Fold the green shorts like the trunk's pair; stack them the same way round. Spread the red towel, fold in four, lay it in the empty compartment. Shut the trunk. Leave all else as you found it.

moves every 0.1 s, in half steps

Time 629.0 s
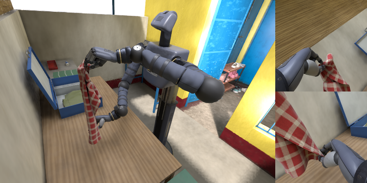C531 R442660390464547419407485532000t515545621i521556625m504554624r488551622l472553609e479641500 L448557389430571490570571510000t516460623i517445625m507455563r490457556l478458551e566557354

R497496505503498503500t504522489m501493497l500499500 L503500497
R491490520508492508500t504522489r500499500 L509506488499502498500
R484484537512488511500m500493497 L515510481499502496500
R482480547513488514500 L519514476501502496500
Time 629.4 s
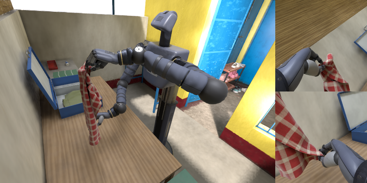C531 R439658396466550420406477525000t515546621i523555625m504554624r488550622l472552609e476642506 L451559386431572491571569510000t516460623i517445625m507455563r490457556l478458551e569558353

R480474551513488514500i496482493e458494559 L521518475501502496500
R478470552513486514500m501493497r500499500l501499500e455488563 L522522471502502494500
R478464554513486514500t505522489i499481492m501493497e456484565 L522524471502502494500
R478460554513488514500e456480565 L523526469499502496500
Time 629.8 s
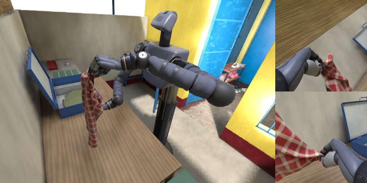C531 R435651407468554422407465513000t513546621i517556626m504553624r488549622l473551610e467640519 L455564380434575492574566509000t516460623i517445625m507455563r490457556l478458551e576560353

R478458554513488514500m501493497r500499500l500499500e457474563 L525528469499502496500
R478456554513486514500e459470564 L524528471501502496500
R478454552513486514500t506523488i502480491e459466562 L524530473502502494500
R479450550513488514500e462462558 L521532475502502494500
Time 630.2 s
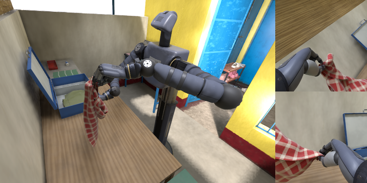C531 R430642419470559425411455500000t515547621i524554626m504553625r488548622l473550610e457633533 L461570374437577493577564508000t516460623i517445625m507455563r490457556l478458551e584563353

R482450545513488514500m501492496e463458552 L519532476501502496500
R484450537513486514500i493484493e465456547 L518532480499502496500
R486448531513486514500t503520489e468454541 L515534483500502494500
R487442527513488514500e470452536 L514536487502502494500
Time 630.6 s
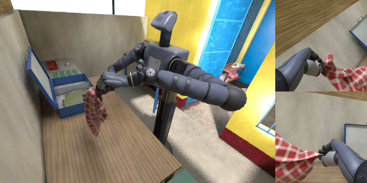C531 R427630427471563428417447487000t514549620i522553626m504553625r488548622l473550610e450624544 L464578369439579495579561507000t516460623i517445625m507455563r490457556l478458551e590565354

R489438526513488514500i497482492e469448533 L511538488502504494500
R490432524513486514500l500499500e469444531 L511542488500504494500
R490426524513486514500r500499500e471438532 L511546488500502494500
R490420522513486514500m501491496e472434528 L511548488500502494500
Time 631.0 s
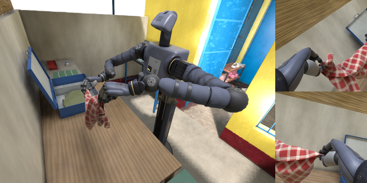C531 R424615433471567432424440473000t513549620i520554626m504553625r488548622l472549610e443612550 L467588367443582496582557505000t516460623i517445625m507455563r490457556l478458551e593567355

R492416523515486514500t506519490 L511550490500504494500
R492414521515486514500 L510550492500504494500
R493414517513486514500 L510550494502504494500
R495414513513486514500i500481491 L508548494502502494500
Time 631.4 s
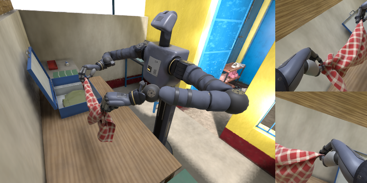C531 R423597437470571436435436460000t512550620i520554626m503554626r488547622l472549610e438597555 L469599365447585498585553503000t516460623i517445625m507455563r490457556l478458551e594569355

R495418511515486514500e485430510 L505544495500502494500
R496422507515486514500t506519490e487434509 L505542497500504494500
R499424504511488513500e491444504 L504538501500504494500
R502426499508492510500e490452489 L501536504499504496500
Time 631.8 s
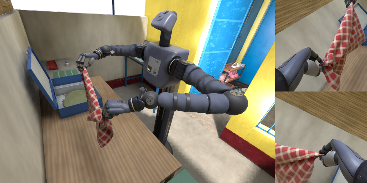C531 R422580438469574440446434448000t512550620i520554626m504554626r488547622l472549610e436584557 L470608365450587499587550501000t516460623i517445625m507455563r490457556l478458551e594570355

R506426491507494506500e488456484 L499536512501506496500
R510424486505494505500e488456474 L494534521501506496500
R511424482505494505500e489454470 L491532527499506496500
R514426479505496505500 L489532532499506496500
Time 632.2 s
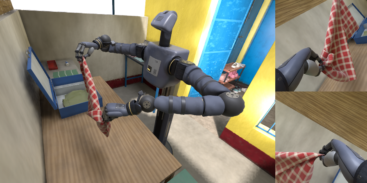C531 R424564435468575442450435443000t512550620i520554626m504554626r488547622l472549610e433574552 L469615370453588501588547497000t516460623i517445625m507455563r490457556l478458551e591572354

R517426475505496505500 L488530536501506496500
R517430474505494505500 L488530538501506496500
R517434475505494505500 L486526536499506498500
R517442475505496505500 L487522534499506498500
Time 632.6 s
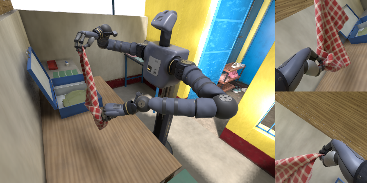C531 R428549429467576444455435439000t512550620i520553626m504554626r488547622l472549610e431565542 L466621378455589503589545493000t516460623i517445625m507455563r490457556l478458551e585574353

R514450477505496505500 L488518532501506496500
R513460481505494505500 L489514528501506496500
R509472488505496505500e504472486 L492512521499506496500
R503486495 Le488494499
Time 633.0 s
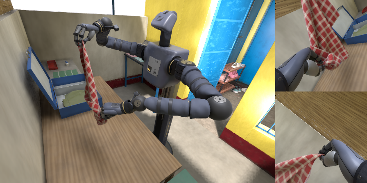C531 R430542426466577446460436435000t512550620i520553626m504554626r488547622l472549610e432558536 L464625383458591505590542489000t516460623i517445625m507455563r490457556l478458551e581576352

R502496499
hold
hold
L500500500t503473487i505528486
